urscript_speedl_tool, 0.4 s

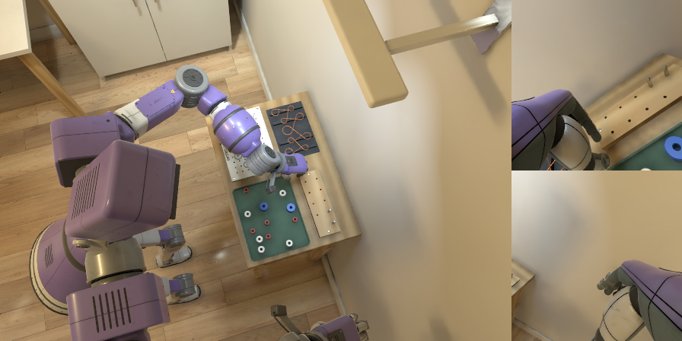R 157 896 -39, 0 100 0, 96 0 27, 96, tips 15 -12 123, 21 106 124, 4 106 125, -13 107 122. L 126 1229 408, 1 100 1, -96 2 -28, 9, tips 15 -30 124, 15 -64 126, 6 -43 74, -10 -40 66. Base. Camera 1298, 0 94 33, 100 0 0

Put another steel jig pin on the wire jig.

speedl(in_tool([0.000, 0.000, 0.000, 0.00, 0.00, 0.00]), a=5) # right
rq_move(0) # right
set_thumb([0.000, 0.000, 0.000]) # right
set_index([0.000, 0.000, 0.000]) # right
set_middle([0.000, 0.000, 0.000]) # right
set_ring([0.000, 0.000, 0.000]) # right
speedl(in_tool([0.203, -0.129, 0.003, -0.01, 0.00, 0.00]), a=5) # left
rq_move(232) # left
set_thumb([0.000, 0.000, 0.000]) # left
set_index([0.000, 0.000, 0.000]) # left
set_middle([0.000, 0.000, 0.000]) # left
set_ring([0.000, 0.000, 0.000]) # left
set_base([0.000, 0.000, 0.000])
